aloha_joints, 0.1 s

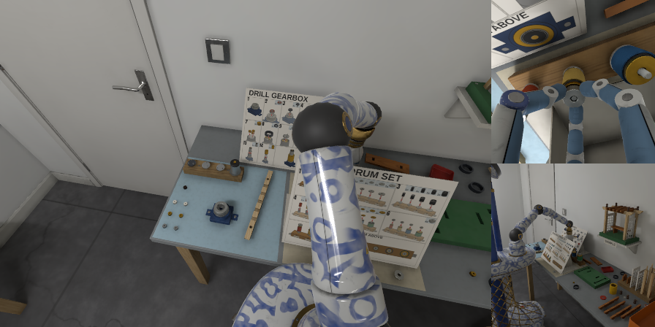R joints -26 54 -50 89 46 59 102, 578 -52 109, 0 0 -100, -75 -66 0, 20, tips 0 -18 145, 18 7 146, -13 12 146. Torso joints 582. Base. Camera 15 167 780, 61 13 -78, 20 -98 0
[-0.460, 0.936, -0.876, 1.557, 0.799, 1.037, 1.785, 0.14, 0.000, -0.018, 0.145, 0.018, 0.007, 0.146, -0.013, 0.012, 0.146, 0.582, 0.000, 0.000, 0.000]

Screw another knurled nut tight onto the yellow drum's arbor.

[-0.477, 0.949, -0.908, 1.561, 0.829, 1.051, 1.955, 0.04, 0.000, 0.003, 0.134, -0.010, -0.006, 0.127, 0.010, -0.008, 0.128, 0.582, 0.000, 0.000, 0.000]
